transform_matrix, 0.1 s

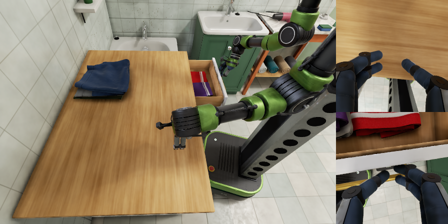R 267 -340 790, 34 -7 -94, 25 -95 17, 8, tips 0 -13 146, 12 11 146, -12 12 147. L 420 359 954, 0 0 -100, 34 -94 0, 32, tips 0 25 145, 12 -24 147, -12 -24 146. Base. Camera 380 705 1564, 15 -60 -78, -96 -28 3
right matrix: 0.907 0.250 0.339 0.267 0.290 -0.954 -0.074 -0.340 0.305 0.166 -0.938 0.790; gripper: 0.008; thumb: 0.000 -0.013 0.146; index: 0.012 0.011 0.146; middle: -0.012 0.012 0.147
left matrix: 0.941 0.339 -0.001 0.420 0.339 -0.941 0.003 0.359 0.000 -0.003 -1.000 0.954; gripper: 0.032; thumb: 0.000 0.025 0.145; index: 0.012 -0.024 0.147; middle: -0.012 -0.024 0.146
base: 0.000 0.000 0.000

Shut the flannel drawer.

right matrix: 0.900 0.246 0.361 0.292 0.287 -0.956 -0.063 -0.332 0.329 0.160 -0.931 0.790; index: 0.012 0.012 0.147; middle: -0.012 0.012 0.146
left matrix: 0.941 0.339 -0.001 0.421 0.339 -0.941 0.002 0.359 0.000 -0.002 -1.000 0.954; thumb: 0.000 0.026 0.145; index: 0.012 -0.025 0.147; middle: -0.012 -0.023 0.147
